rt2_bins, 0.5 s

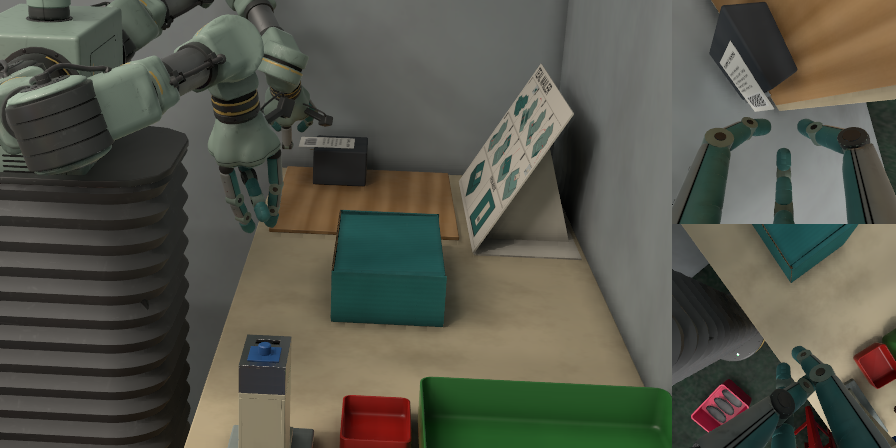R 366 -252 215, 14 24 -96, 43 -89 -16, 30, tips 0 34 130, 12 13 155, -16 8 155. L 354 484 129, 1 69 -73, 2 -73 -69, 36, tips 0 26 146, 22 -13 147, -22 -13 147. Base. Camera 515 -1665 707, -3 94 -34, 100 4 3

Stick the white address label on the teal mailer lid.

0 128 128 128 128 128 128 200 128 128 128 128 128 128 128 128 128 141 138 104 128 130 127 190 128 128 128 128 128 128 128 128 128 128 128 128
